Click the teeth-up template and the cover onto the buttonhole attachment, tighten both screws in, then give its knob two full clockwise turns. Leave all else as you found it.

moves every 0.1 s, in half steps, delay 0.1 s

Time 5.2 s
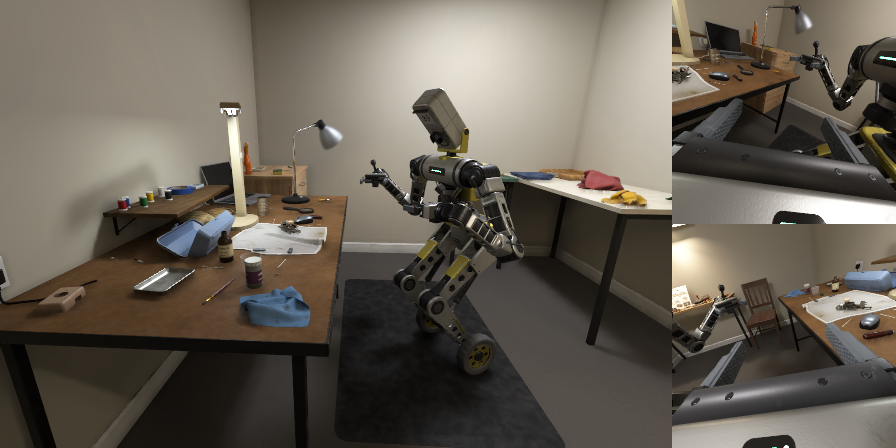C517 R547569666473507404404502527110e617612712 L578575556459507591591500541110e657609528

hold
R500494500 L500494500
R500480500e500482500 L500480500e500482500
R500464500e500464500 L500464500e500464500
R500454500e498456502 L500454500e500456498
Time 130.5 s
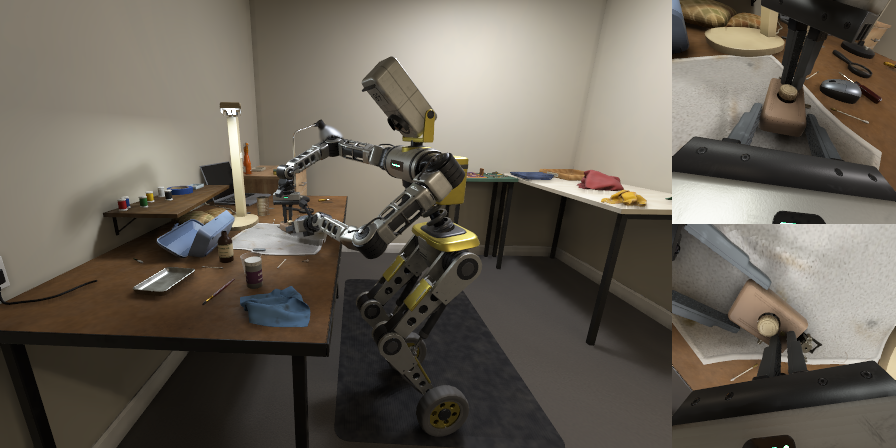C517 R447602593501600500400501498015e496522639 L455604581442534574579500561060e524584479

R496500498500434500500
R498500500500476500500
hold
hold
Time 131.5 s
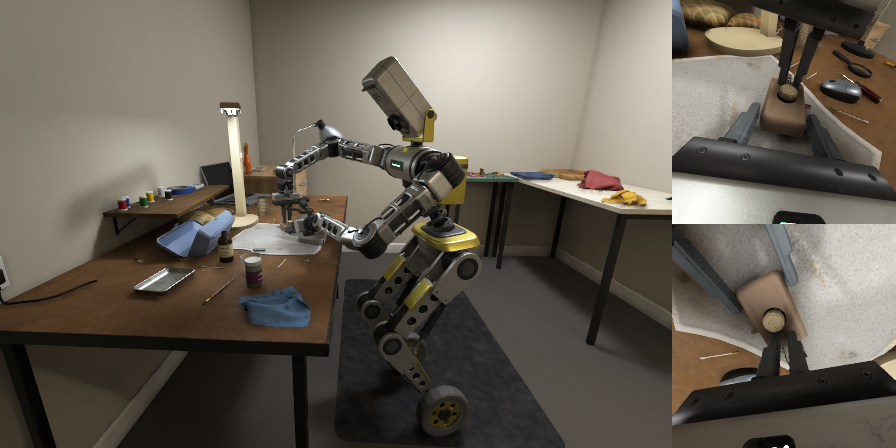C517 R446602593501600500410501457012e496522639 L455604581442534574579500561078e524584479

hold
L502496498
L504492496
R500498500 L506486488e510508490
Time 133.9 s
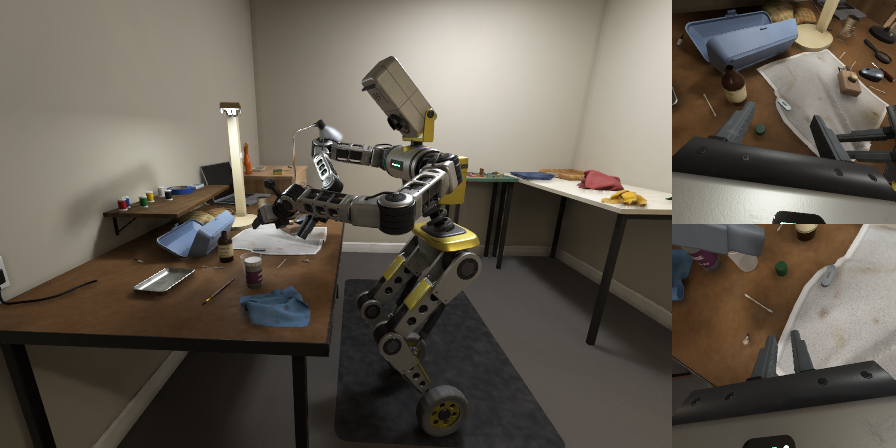C517 R468596521444576467448499586020e484524607 L442578505449554567580500560078e533551434

R522518426490544520500e511550370 L498500488
R518520444492534516500e520542396 L500500498500500498500
R514522464496524510500
R508518480498514506500
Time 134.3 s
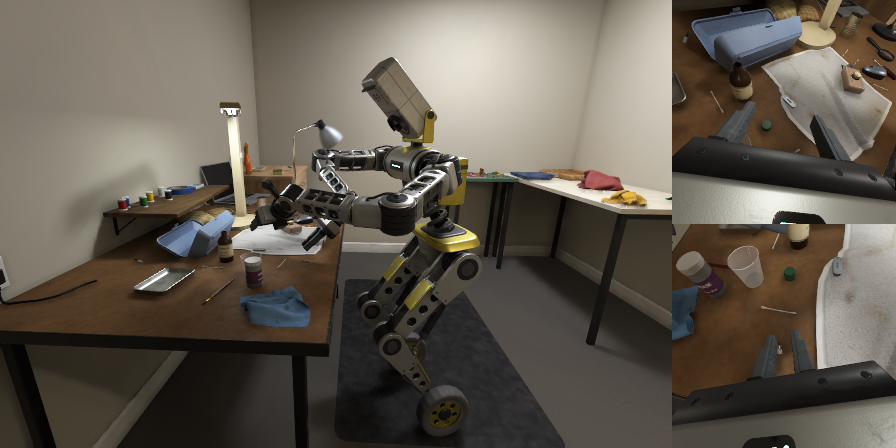C517 R473600506427566482476500597020e486534579 L441579503449555567580500560078e534551433

R502516492
R500510498
hold
hold
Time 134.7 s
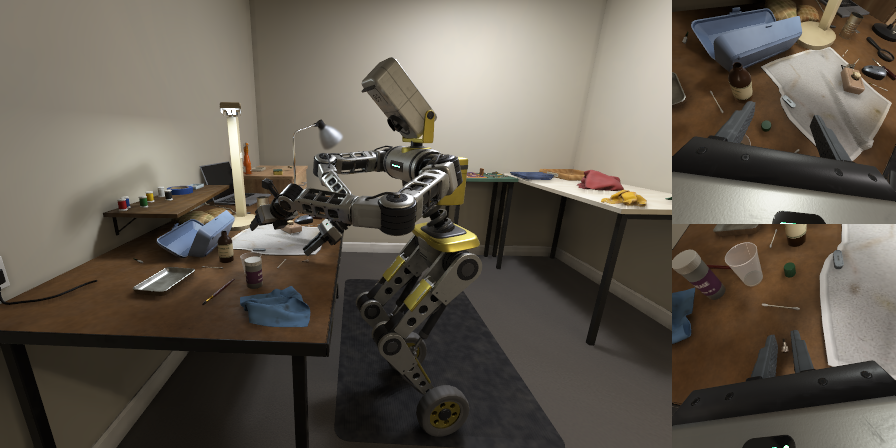C517 R473603504425565485480500598020e488538573 L441578503449555567580500560078e533551433

R500508498500502500500
R500516496
R500526496500504500500
R500530496
R500524496
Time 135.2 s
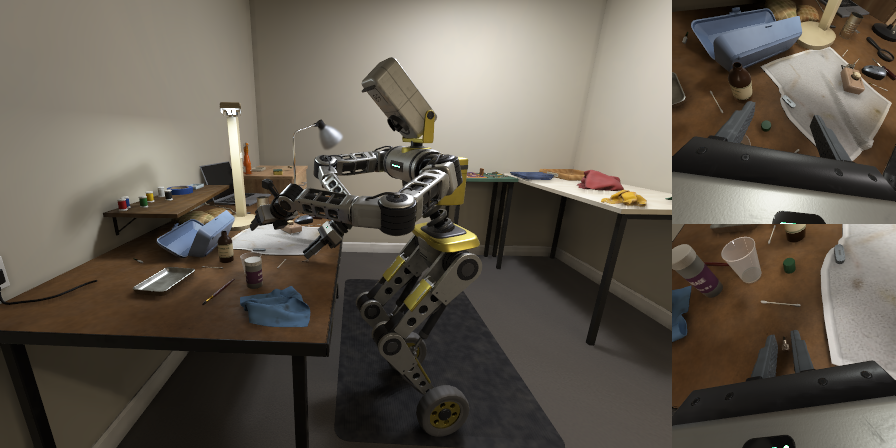C517 R473606504425565486482500598020e489540572 L441578503449555567580500560078e533551433

R500516500
hold
hold
R500502500500500500480
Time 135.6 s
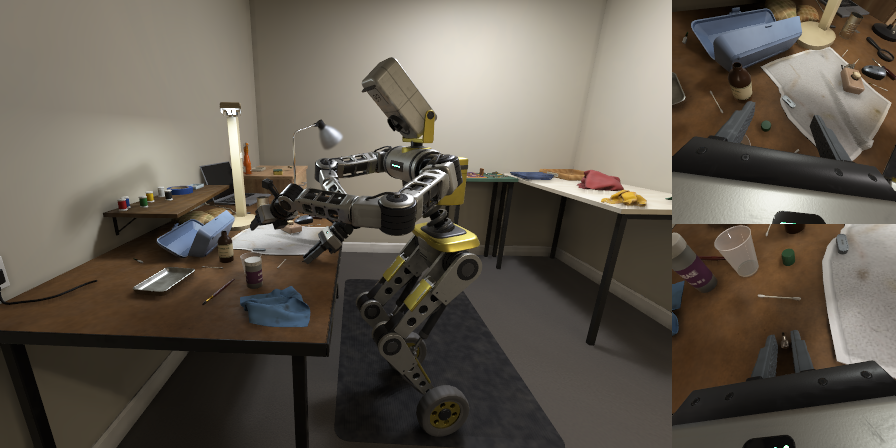C517 R473609503425564487483500599020e489543571 L442578503449555567580500560078e533551433

hold
hold
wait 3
R500498500
R500492504500502496500
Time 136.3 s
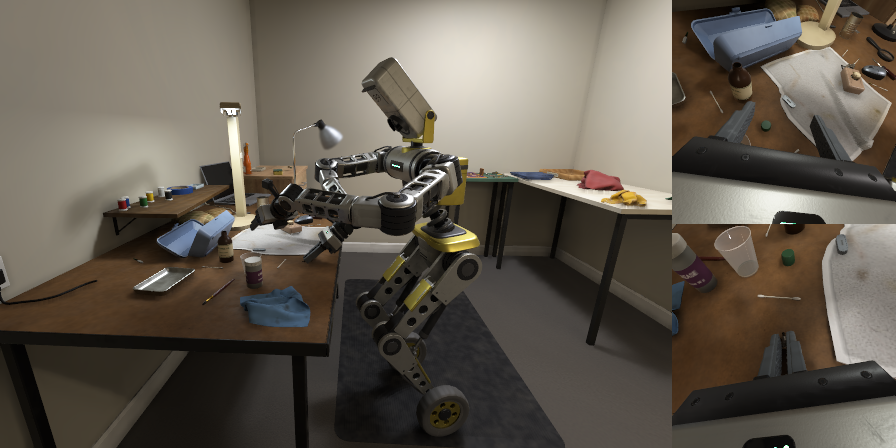C517 R473609503424564487483500599009e489543571 L442578503449555567580500560078e533551433

R496482514496508490500
R490476526490514484500
R484474540484524474500
R482474554478532464500
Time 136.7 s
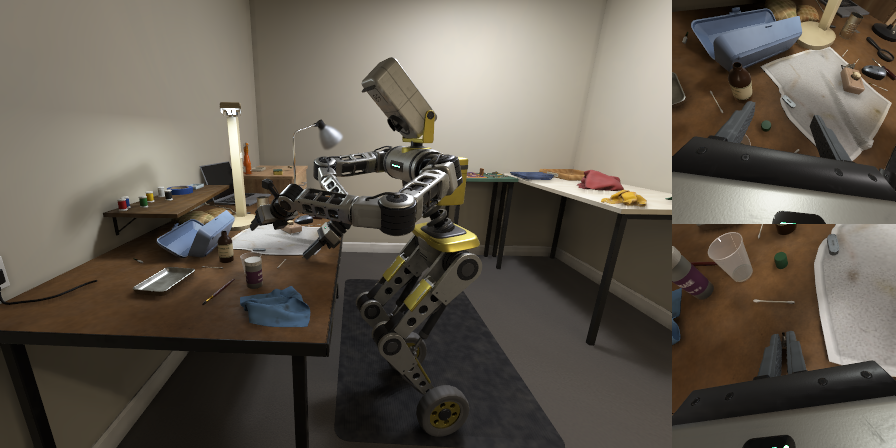C517 R472606506428569488489505599009e488541575 L441578503449555567580500560078e533551433

R478476564474538458500
R476478570472542454500e486494604
R476482574470544456500
R476482574470546458500 L500500502
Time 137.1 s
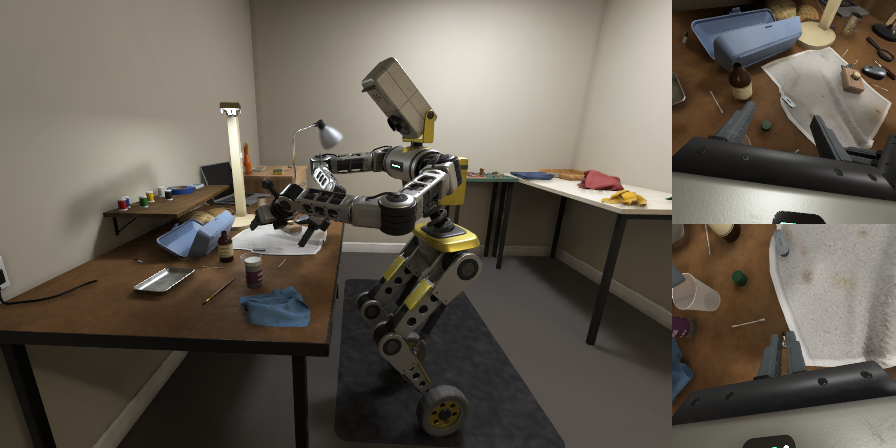C517 R468601520449586491520522595009e484540595 L441578503449555567580500560078e534551433

R474484574470548460500 L502500514500500502500
R474484574470548462500 L506500530502500502500
R474486576470548464500 L514502554504500502500
R474486578470550466500 L520504578506500504500
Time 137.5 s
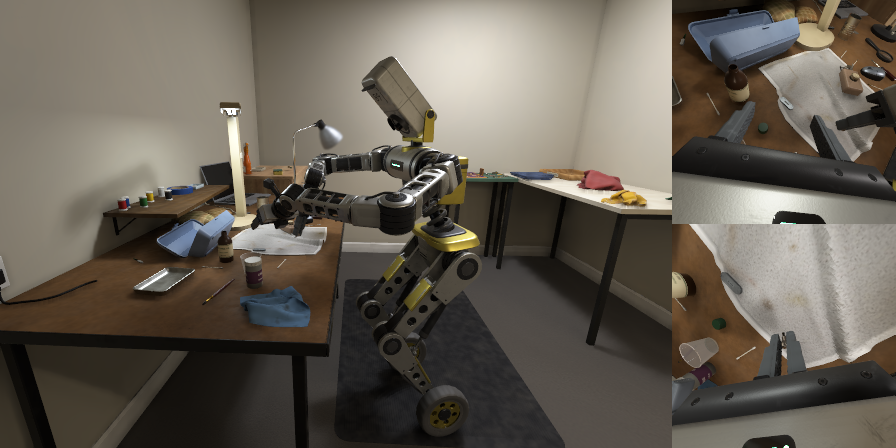C517 R462597536473595483560531574009e486542617 L442578506449554567580500560078e533551434

R472486580470552468500 L524508598506500506500
R472488582470554470500 L528514612508500506500
R472490584470556474500e550500584 L531520616508500506500
R470490586472556476500 L530524614508500506500
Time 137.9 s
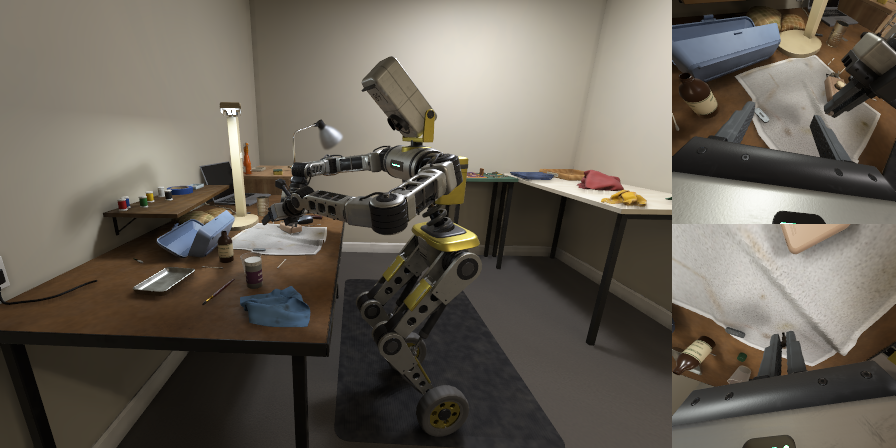C517 R457594554486594468589525537009e494545637 L447580526447548570580500560078e529553438

R470492586472556480500 L528528610510498506500
R470494588472558484500 L526532606510498506500
R468496592472558486500 L526534600508500506500
R468496594474558490500 L524534592506500506500
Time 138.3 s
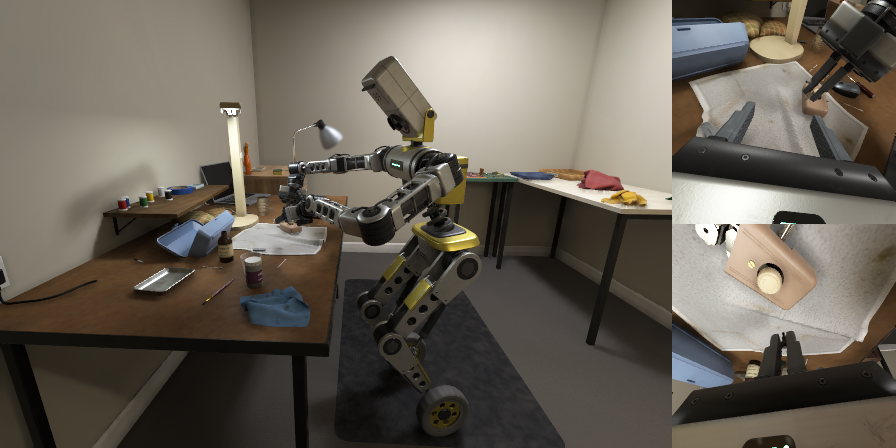C517 R450592573483587454599514491009e507545652 L454586551445541572580500561078e524565450

R470500590476554494500 L520536584504498506500
R472504582480548496500 L516534576506498506500e508556566
R478508564484536498500 L510532560e508538552
R484510546490524500500 L506528542502500502500
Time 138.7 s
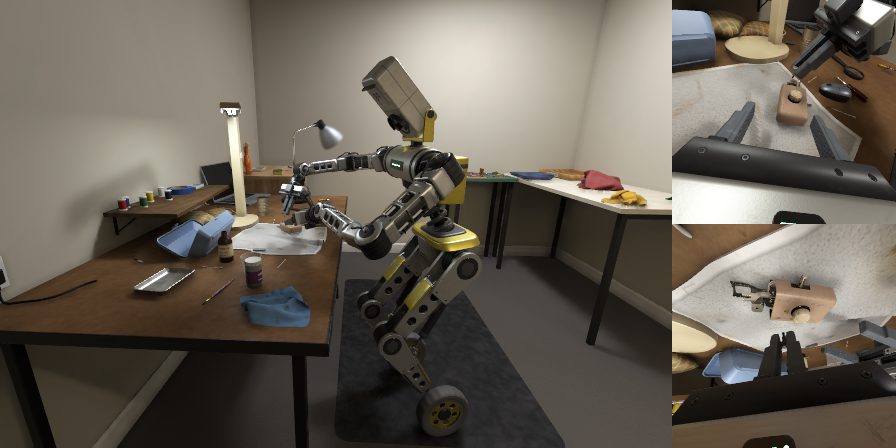C517 R444592592468580449587503451009e520543663 L458594570443536574579500561078e525580466

R490510526496514502500 L502518526
R496510512498508500500 L498512514
hold
R500500500500500500500
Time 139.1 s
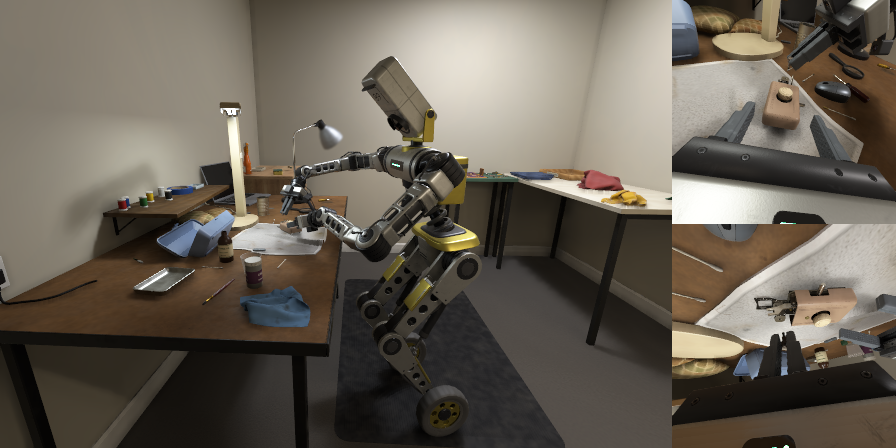C517 R441594599461577449580500440009e524543665 L459598576442534574579500561078e526584473

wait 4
R500500498
hold
hold
hold
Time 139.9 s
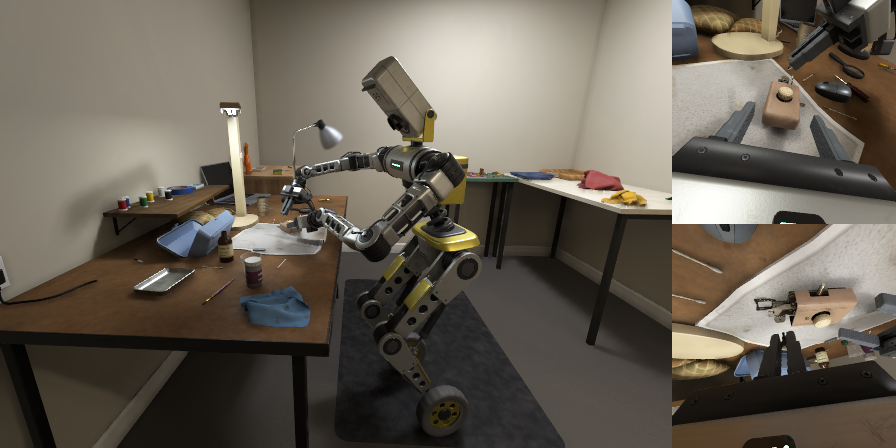C517 R441594599461577449580500440009e524543665 L459598576443534574579500561078e526584473

R500502500 L498504502
R500504500 L496508506
R500508500 L492512512502500500500
R498510500 L488516514
R498512500 L488518514
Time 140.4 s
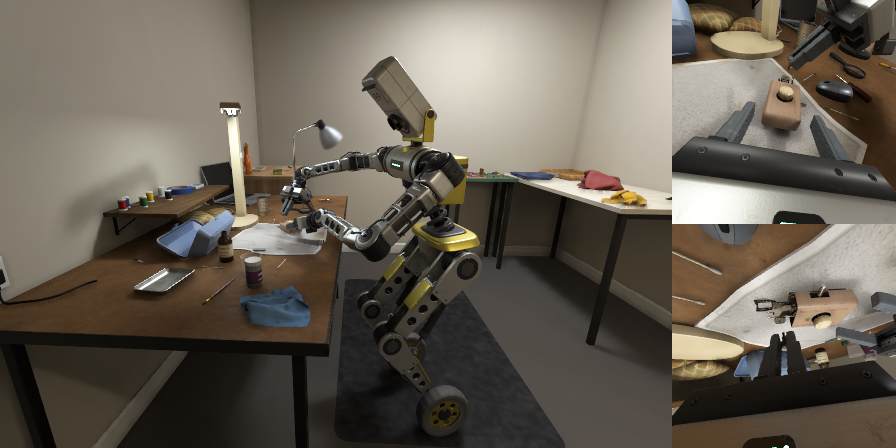C517 R441595599461577449580500440009e523543665 L458600578443534574579500561078e526584474

R498510502 L488518516
R500508502 L492514512e506512522
R500506500 L494508508
L498504502500498500500
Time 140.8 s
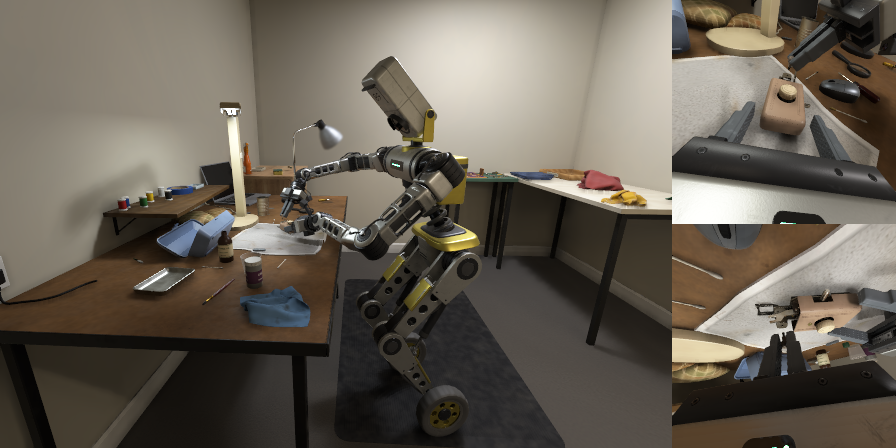C517 R441597599461577449580500440009e523543665 L456604581443534574579500561078e526585479

hold
hold
L500498500500500500467
L500500500
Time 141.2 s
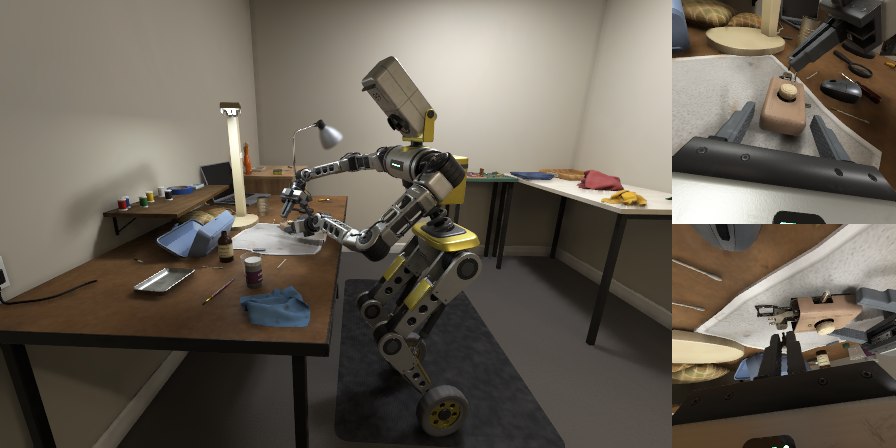C517 R441597599461577449580500440009e523544664 L455604581442534574579500562078e527586480

hold
hold
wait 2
R500506502508500514500
R500510502514500526500
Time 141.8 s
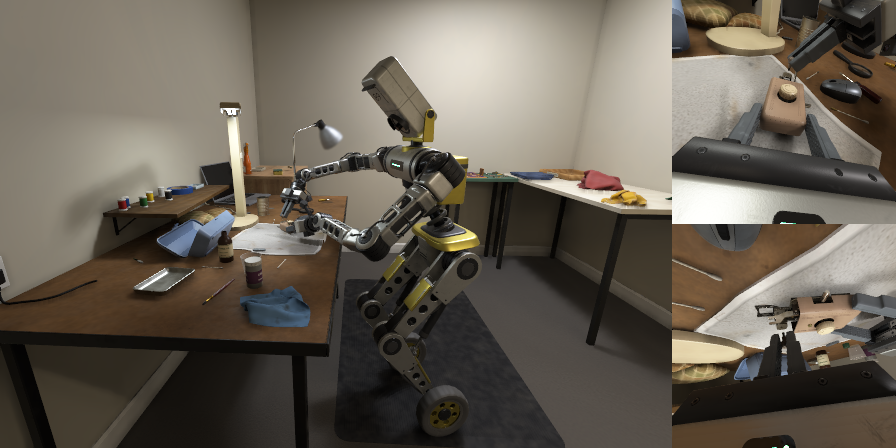C517 R441597599461577449580500440009e523544664 L455604581442534574579500562060e527586480

R502510500512500522500
R500508500510500514500
R500508498
hold
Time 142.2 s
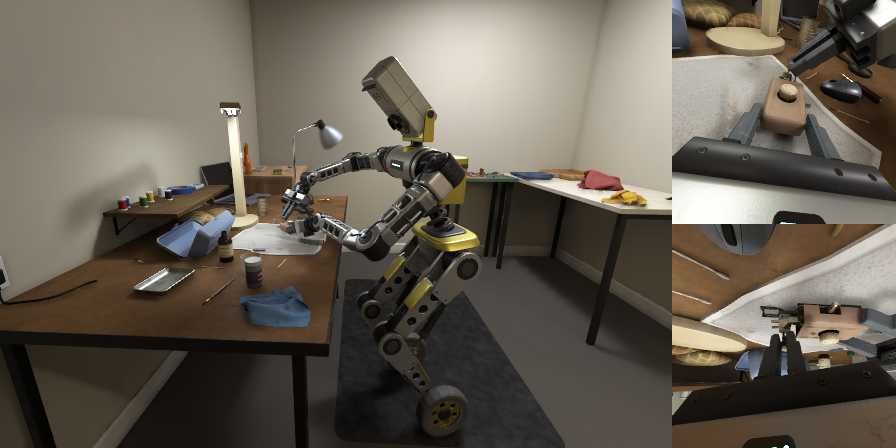C517 R441599599450575456578518440009e525543666 L455604581442534574579500562060e527586480

R504504498
hold
hold
R502502498496500496500
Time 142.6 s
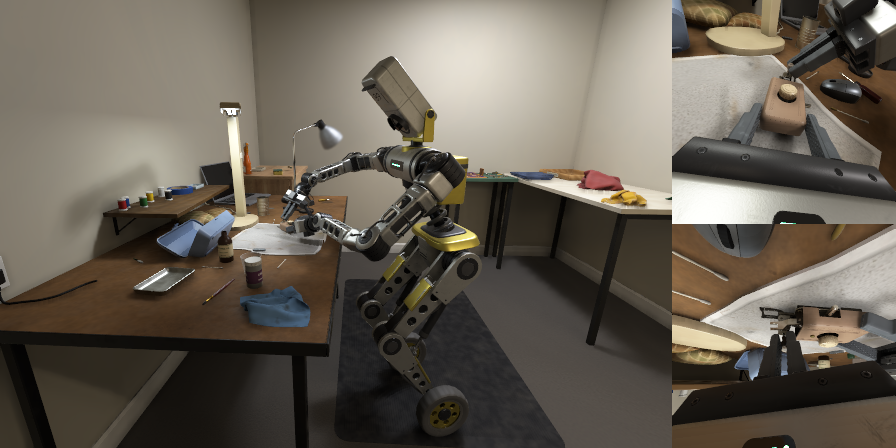C517 R441600599449574457578519440009e525543666 L455604581442534574579500562060e527586480

R500502500490500488500
R500502500486498480500
R498504500488498480500
R498504500490500484500 L498500500
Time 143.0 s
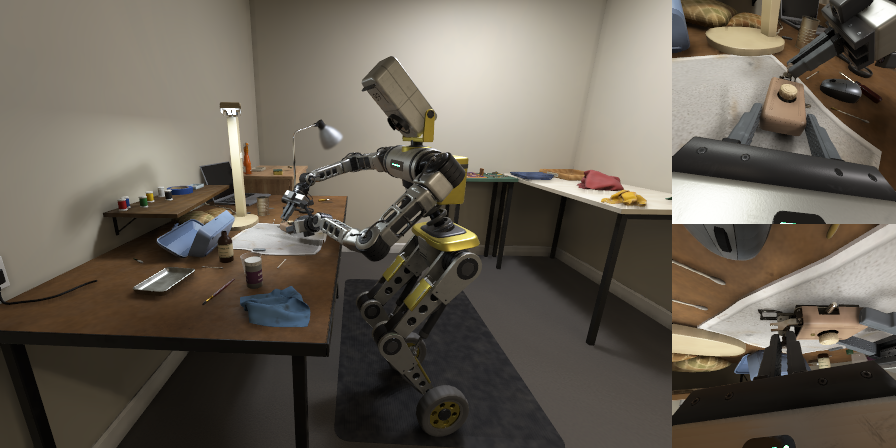C517 R441600599455575452579509440009e525544665 L455604581442534574579500562060e527586480

R498502500494500492500
hold
hold
R500500500500500500511
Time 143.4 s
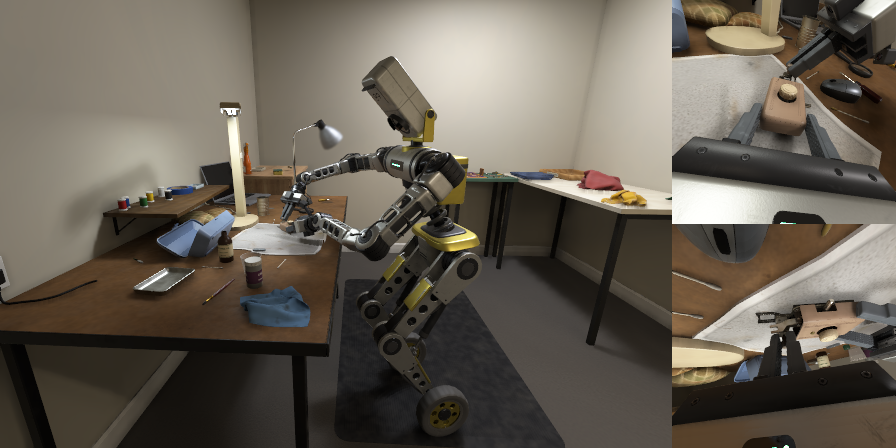C517 R441600599461576448580500440009e523545664 L455604581442534574579500562060e526586480

hold
hold
hold
R500500502500494500500
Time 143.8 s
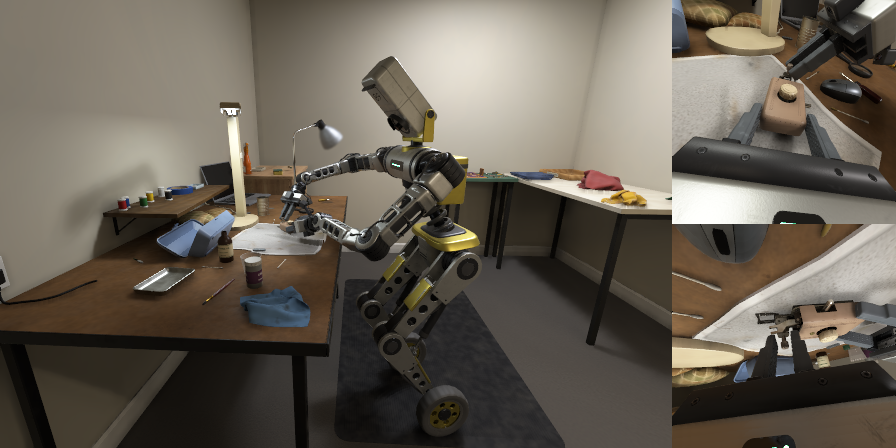C517 R441600599461576448580500440020e523545664 L455604581442534574579500562060e526586480

R498500502506468496500
R496500502512438494500
R498498498514418496500e434512454
R500498498514412498500
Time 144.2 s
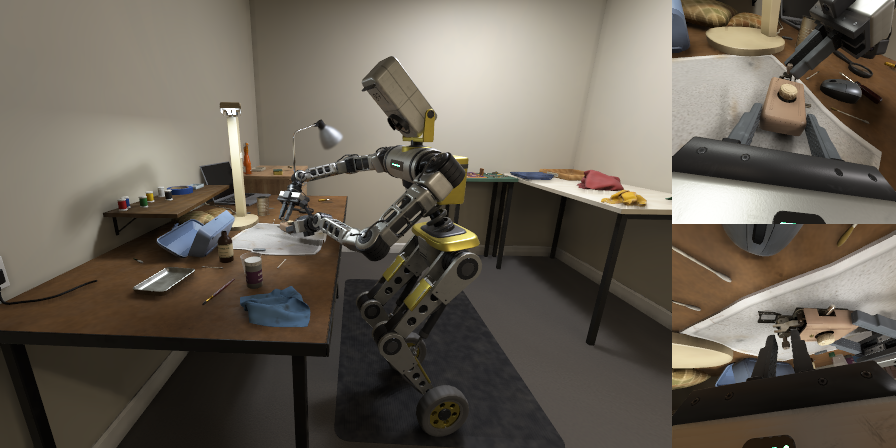C517 R441600600476579444592500460020e518546661 L455604581442534574579500562060e526586480

R498496498516410500500
R498498500518408502500
R500500500518408506500
R500500500516408508500
